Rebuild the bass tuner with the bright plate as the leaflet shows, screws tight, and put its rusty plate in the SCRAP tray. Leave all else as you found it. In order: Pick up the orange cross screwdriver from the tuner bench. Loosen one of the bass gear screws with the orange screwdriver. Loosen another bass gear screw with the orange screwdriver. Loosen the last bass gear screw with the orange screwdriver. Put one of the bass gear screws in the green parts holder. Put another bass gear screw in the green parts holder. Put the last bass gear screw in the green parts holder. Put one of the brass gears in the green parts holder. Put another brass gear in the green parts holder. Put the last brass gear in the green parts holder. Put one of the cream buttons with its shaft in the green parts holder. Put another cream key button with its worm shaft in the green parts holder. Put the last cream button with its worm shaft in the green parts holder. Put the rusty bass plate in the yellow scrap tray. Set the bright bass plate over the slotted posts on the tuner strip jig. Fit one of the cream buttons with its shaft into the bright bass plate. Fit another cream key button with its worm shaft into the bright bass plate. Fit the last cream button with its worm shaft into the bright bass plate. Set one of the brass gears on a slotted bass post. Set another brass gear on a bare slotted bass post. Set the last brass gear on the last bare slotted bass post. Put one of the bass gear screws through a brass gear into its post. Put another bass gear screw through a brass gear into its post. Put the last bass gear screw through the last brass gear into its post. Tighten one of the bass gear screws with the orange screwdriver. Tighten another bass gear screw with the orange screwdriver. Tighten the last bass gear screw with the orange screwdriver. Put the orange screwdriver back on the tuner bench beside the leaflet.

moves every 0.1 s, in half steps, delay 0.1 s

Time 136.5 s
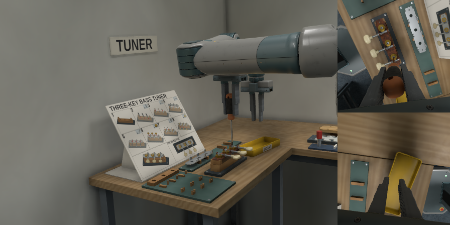C510 R591586643500600500581500441022e673513665 L555567593501600500438500578033e519509516

L502496496500648500500e503494505
L500498497500650500500
L502498496500652500500
L502498496500652500500
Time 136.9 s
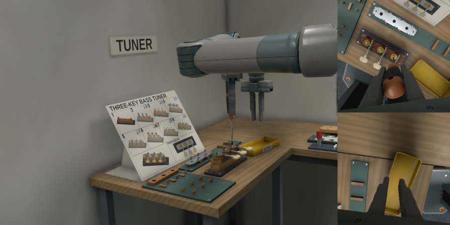C510 R591586643500600500581500441022e673513665 L555567593500600500510500600033e519508517

L502498496500652500500e502494503
L502496496500652500500
L500496497500652500500
L500498497500652500500
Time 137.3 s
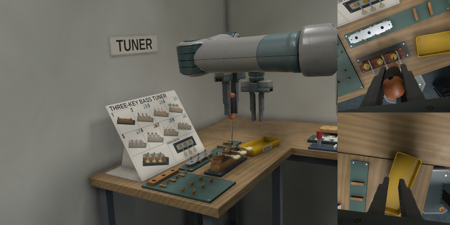C510 R591586643500600500581500441022e673513665 L555567593500600499581500559033e519507517

L499498496500652500500
L499498496500652500500
L499498496500652500500e500494500
L500498497500652500500
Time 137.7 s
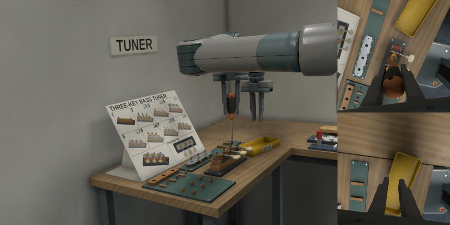C510 R591586643500600500581500441022e673513665 L555567593500600499598500478033e519507516

L500498497500652500500
L500498497500652500500
L500496497500652500500
L500496497500652500500e500496500
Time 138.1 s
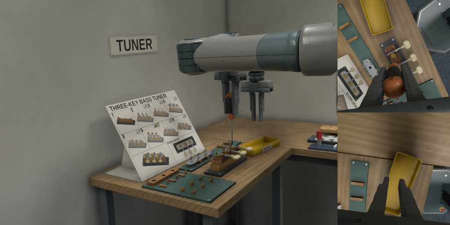C510 R591586643500600500581500441022e673513665 L555567593500600499548500412033e519507516

L500496497502654499500
L500498497502648499500
L500498497502636499500
L500500497501612502500
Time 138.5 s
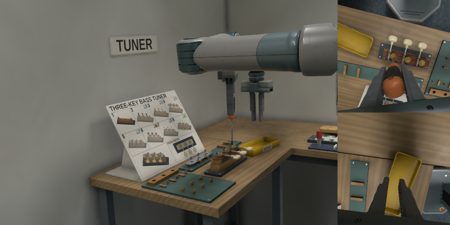C510 R591586643500600500581500441022e673513665 L555567593500600500466500406033e519506516

L500506497501572502500
L500510497500538500500
hold
L500504497
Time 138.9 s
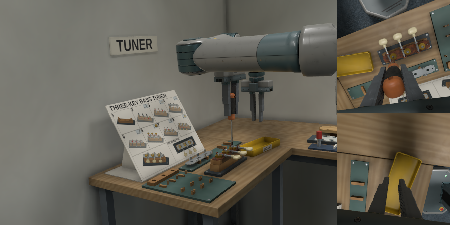C510 R591586643500600500581500441022e673513665 L555568593499600500425500434033e519507516

hold
hold
L502502496501452502500e501494502
L502500496501408502500
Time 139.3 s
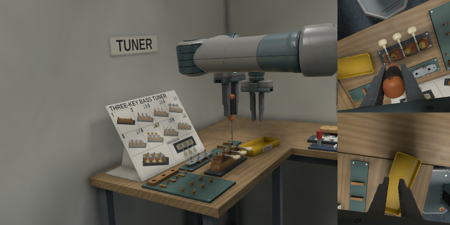C510 R591586643500600500581500441022e673513665 L555568593500600500424500436033e519508516

L502500496500370500500
L500500497500356500500
L500500497500352500500
L500500497500350500500
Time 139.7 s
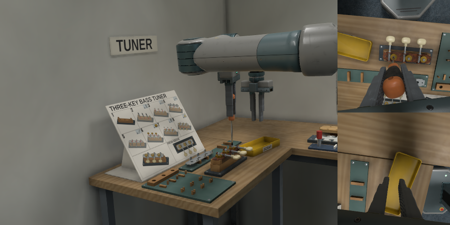C510 R591586643500600500581500441022e673513665 L555568593500600500471500404033e519507516

L502500496500350500500e503502505
L502500496500350500500
L502500496500348500500
L502500496500348500500
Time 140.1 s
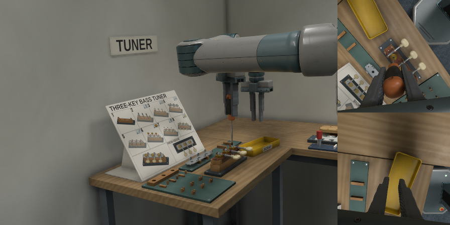C510 R591586643500600500581500441022e673513665 L555568593500600500551500414033e519508516

L500500497500346500500
L500500497500346500500e505508507
L500500497500344500500
L500500497500344500500
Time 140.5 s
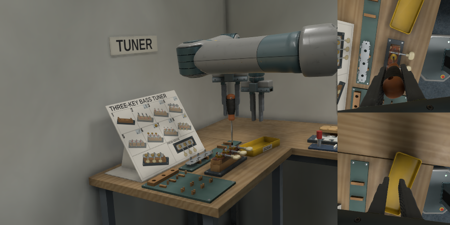C510 R591586643500600500581500441022e673513665 L555568593500600500598500482033e519509516

L500500497500344500500e503504505
L500500497500348500500
L500500497500350500500
L500500497500350500500
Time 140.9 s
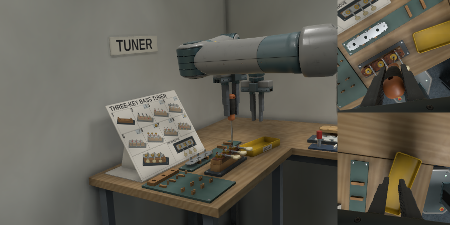C510 R591586643500600500581500441022e673513665 L555568593500600500578500563033e519509516

L500500497500350500500e503506505
L500500497500352500500
L500500497500352500500
L500500497500352500500
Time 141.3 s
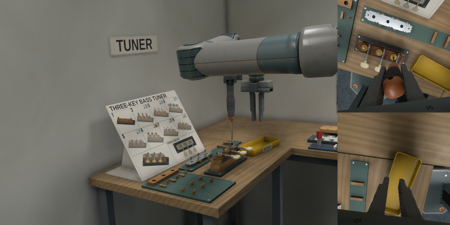C510 R591586643500600500581500441022e673513665 L555568593500600500507500600033e519510516

L500500497500366500500
L502492496500406500500
L502488496500464500500
L502488496500538500500e501490502
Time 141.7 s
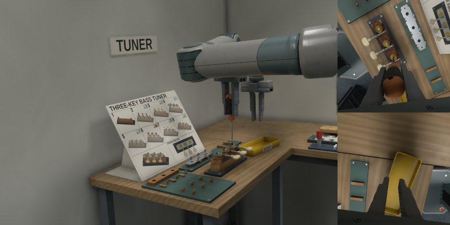C510 R591586643500600500581500441022e673513665 L555568593501600500437500578033e519512516

L502490496500596500500e501488502
L502494496500632500500e501488502
L502496496500646500500
L500498497500650500500
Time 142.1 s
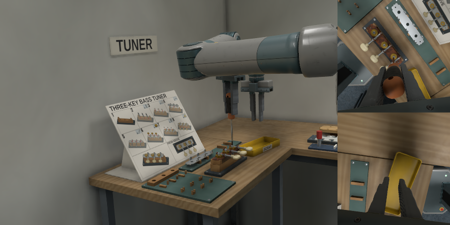C510 R591586643500600500581500441022e673513665 L555567593500600500468500595033e519510516

L500498497500652500500
L500498497500652500500
L502496496500652500500e501490502
L502496496500652500500
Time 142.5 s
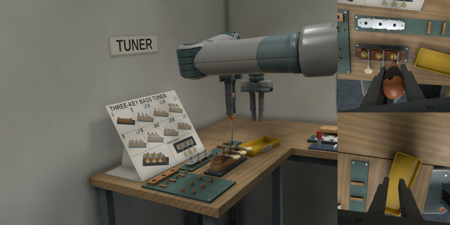C510 R591586643500600500581500441022e673513665 L555567593500600500550500587033e519510517

L500498497500652500500
L500498497500652500500
L500498497500652500500
L499498496500652500500
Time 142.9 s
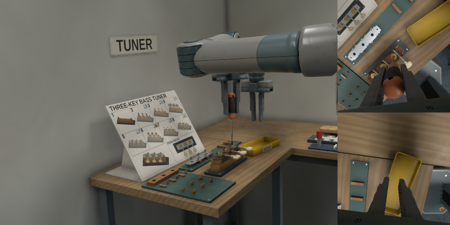C510 R591586643500600500581500441022e673513665 L555567593500600499598500520033e519508517

L499498496500652500500e500492500
L500498497500652500500
L500496497500654500500
L500496497500654500500
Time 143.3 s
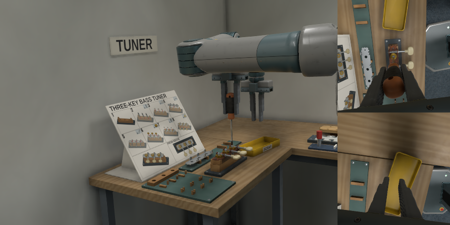C510 R591586643500600500581500441022e673513665 L555567593500600499580500440033e519507517

L500496497502652499500
L500498497502652499500e498496497
L500498497502652499500
L500498497500648500500
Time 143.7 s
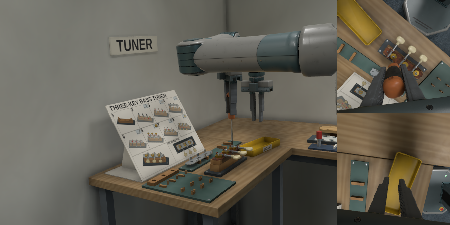C510 R591586643500600500581500441022e673513665 L555567593500600500507500400033e519507516

L500498497500636500500
L502500499500612500500
L500506497502572499500
L502510496
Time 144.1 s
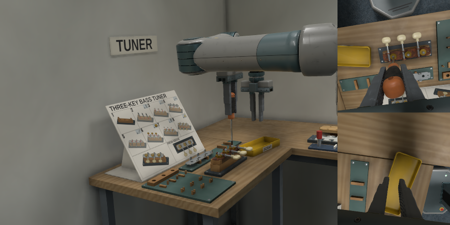C510 R591586643500600500581500441022e673513665 L555567593500600500435500424033e519507516

hold
L502504496501504502500
hold
hold
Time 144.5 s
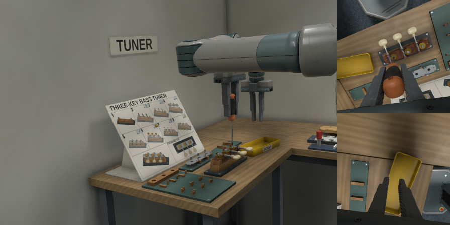C510 R591586643500600500581500441022e673513665 L555568593500600501424500435033e519508516

L500502497500500500500
L500502497500498500500
L500502497500466500500
L500500497500422500500e503500505
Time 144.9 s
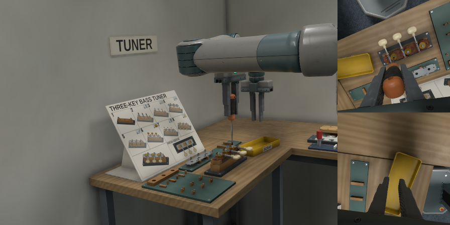C510 R591586643500600500581500441022e673513665 L555568593500600500424500435033e519508516

L500500497500382500500
L500500497500362500500
L500500497500354500500
L500500497500352500500e503502505
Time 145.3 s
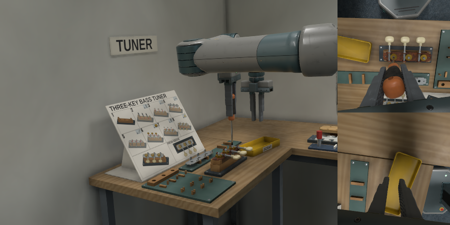C510 R591586643500600500581500441022e673513665 L555568593500600500466500406033e519508516

L500500497500350500500
L501500494500350500500
L502500496500350500500
L502500496500348500500
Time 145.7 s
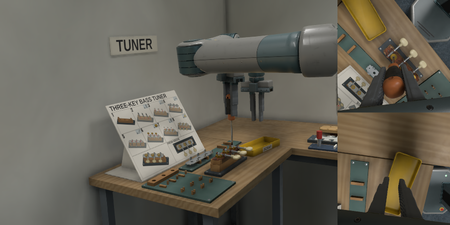C510 R591586643500600500581500441022e673513665 L555568593500600500546500411033e519508516

L500500497498346501500
L500500497498344501500e505506504
Re496500501 L500500497500344500500
L502502496500344500500e502504503
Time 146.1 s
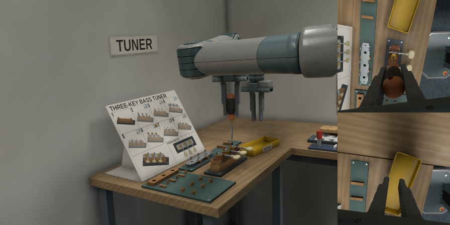C510 R591586643500600500581500441022e673513665 L555568593500600499597500475033e519510517

L502502496500344500500
L502500496500344500500
L500502497500346500500
L500502497500348500500
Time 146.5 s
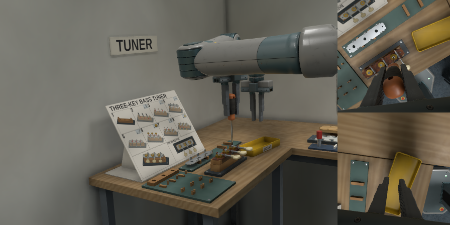C510 R591586643500600500581500441022e673513665 L555568593500600500581500558033e519510516

L500500497500350500500
L500500497500352500500e503506505
L500500497500352500500
L500500497500352500500
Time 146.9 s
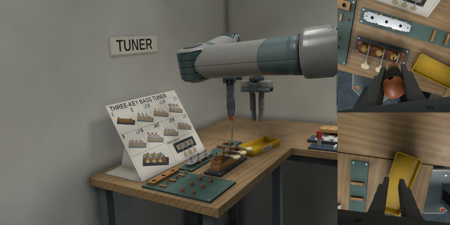C510 R591586643500600500581500441022e673513665 L555568593500600500511500599033e519512517

L500500497500360500500
L500494497500398500500
L500488497500450500500e501490502
L502488496500524500500e500460503
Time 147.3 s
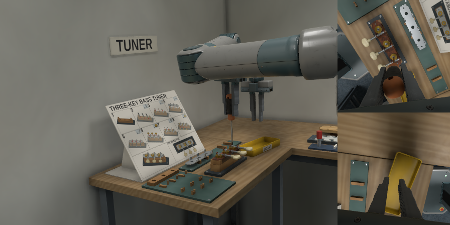C510 R591586643500600500581500441022e673513665 L555568593501600500439500579033e519513517

L502488496500586500500e500456503
L502494496500626500500e499472498
L502496496502644499500
L500496497500648500500
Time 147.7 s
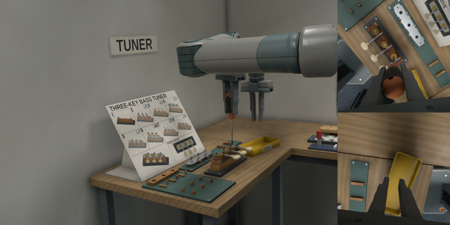C510 R591586643500600500581500441022e673513665 L555567593500600500464500593033e519508516

L502498496500650500500
L500498497500640500500
L500498497500626500500
L500502497500592500500
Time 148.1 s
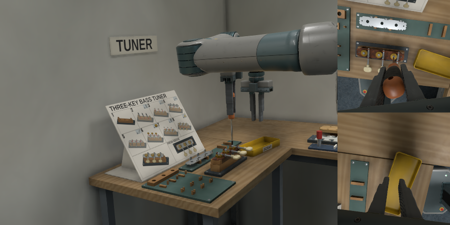C510 R591586643500600500581500441022e673512665 L555567593500600500544500590033e519508516

L502508496500554500500
L502510496
hold
hold
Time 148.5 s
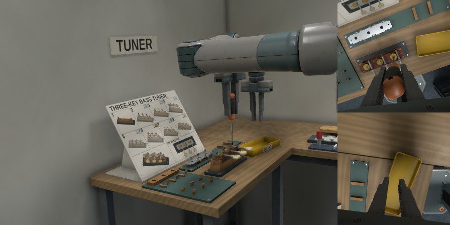C510 R591586643500600500581500441022e673512665 L555568593501600499576500565033e519508517

hold
L502490496500508500500
R498496494500498500496 L501476494500512500500
R488492479 L496452481500502500500
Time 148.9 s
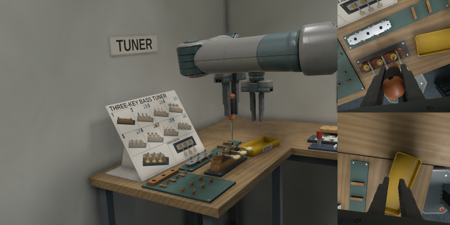C510 R591586643500600500581500441022e673512665 L555568593500600499577500563033e519508517

R473488458 L488432462500484500500
R449500423 L471422427500464500500
R428516397 L454426396500452500500e445436411
R412532374502500499500 L437442368500448500500e434438380
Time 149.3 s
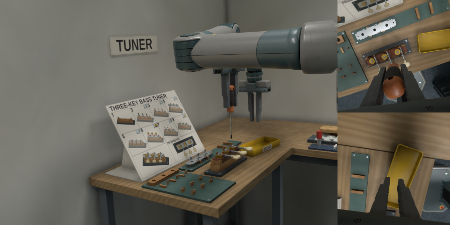C510 R586586636500600499581500442018e668513665 L553558587500600500571500570033e516504513

R405538364 L430462354499448498500e433452362
R402536359 L425476347499450498500e436478349
R403528361 L424482346499450498500e445490344
R406514365 L423482344499450498500
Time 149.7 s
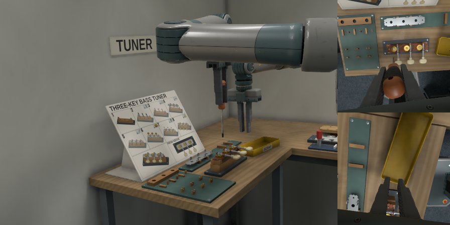C510 R571592615501600500581499442018e643519663 L541551564500600500549500587033e505496491

R414502372 L423484344497450500500
R430498395 L422484342497452500500
R449498423e416508463 L423484344497452500500
R472500456 L423484344500452500500
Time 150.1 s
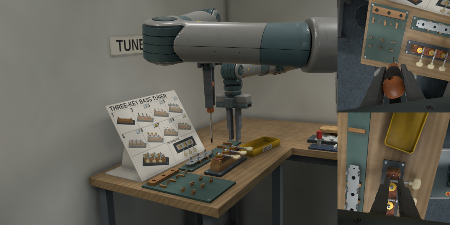C510 R557593596501600500581499441018e619524655 L529549540500600500523500597033e499495465

L424484346500452500500
L424484346498452501500
L423484347497452500500
R502498499 L423484347497452500500e540498341
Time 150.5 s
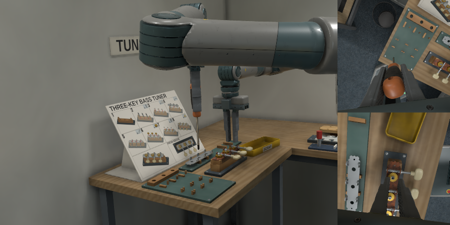C510 R555593592501600500581499441018e613525653 L516547515500600501497499600033e499495436

L424484348497452500500
L428484355498454501500
L433486366498458501500
L446488391498466501500
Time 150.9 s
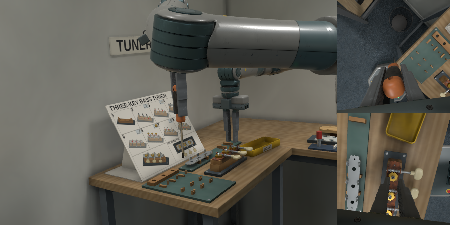C510 R555593592501600500581500442018e613525653 L503545491501600500470500596033e507495410

L461490420498474501500
L478494454
hold
L498496494
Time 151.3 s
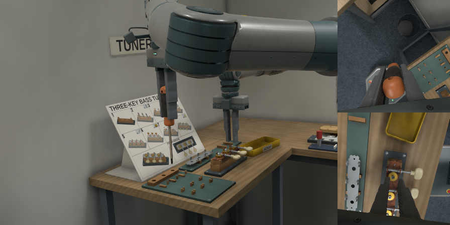C510 R555593592501600500581500442018e613525653 L497543478501600500457500590033e513497397

L502496499500498500500
hold
hold
hold
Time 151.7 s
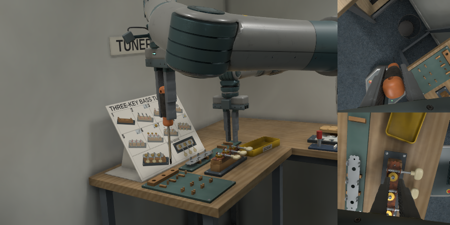C510 R555593592501600500581499442018e613525653 L496543477501600500456500590033e513497397

L504498502
R504500502 L503498505
R503500505
L505498504
hold
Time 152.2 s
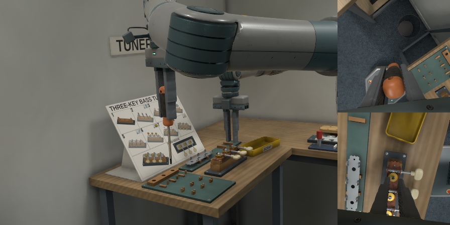C510 R555593592501600500581500442018e614525653 L496543478501600500456500590033e513497397

hold
hold
R503512500
R502524503
R502530503
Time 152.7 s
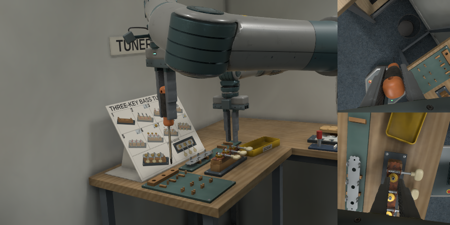C510 R555594592501600500581500442018e614525653 L497543478501600500456500590033e513497397

R503524500
R503516500
R503510500
hold
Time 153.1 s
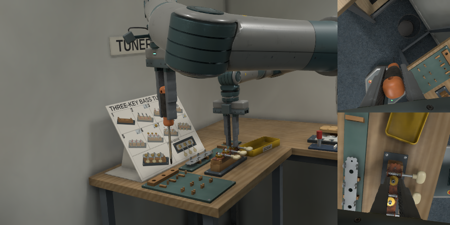C510 R555598592501600500581499442018e614527652 L497543478501600500456500590033e513497397

hold
hold
R502498499501500502482
hold
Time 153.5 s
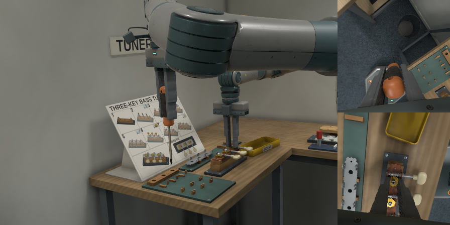C510 R555599593501600500581500442018e615528652 L497543478501600500456500590033e513497397

hold
hold
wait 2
R503490500
R499482498
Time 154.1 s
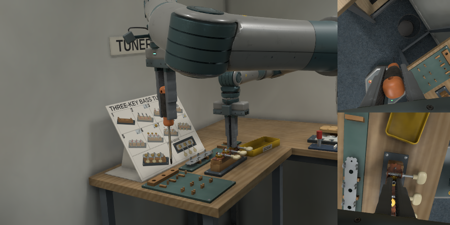C510 R555599592500600501581500442008e614528652 L497543478501600500456500590033e513497397

R485470489
R463464475503500498500
R430468456507500495500
R401480438511500492500
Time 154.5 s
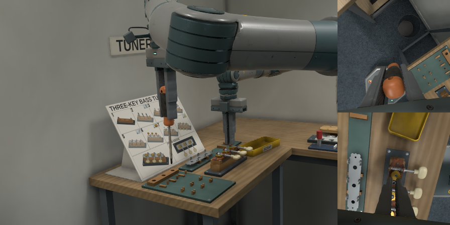C510 R551595590500600501581500442008e612526651 L497543478501600500456500590033e513497397

R380490425513500491500
R371496419515500490500
R370504418514500492500
R372514418514500492500
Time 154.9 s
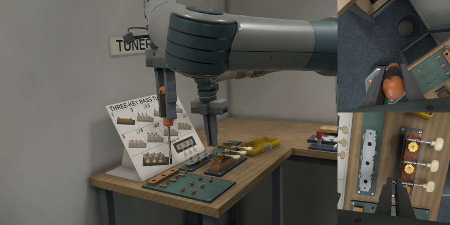C510 R532593579507599508581499441008e590524637 L496544478501600500456500590033e513497397

R383532426514500495500
R398548434512500496500 L504496502
R421550450510500498500
R444542466
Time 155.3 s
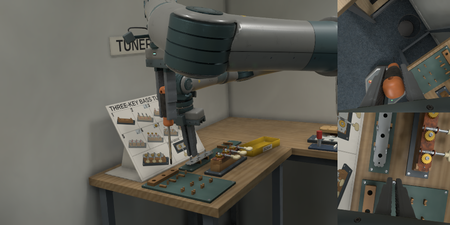C510 R513598567512598515581499441008e571525614 L496543478501600500456500590033e513496397

R469524483
hold
R497502500
hold
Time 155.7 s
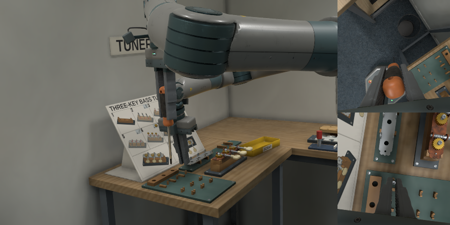C510 R507603563512598517581500441008e566527604 L496543478501600500456500590033e513496397

hold
hold
R503520500
R504538499500498500500
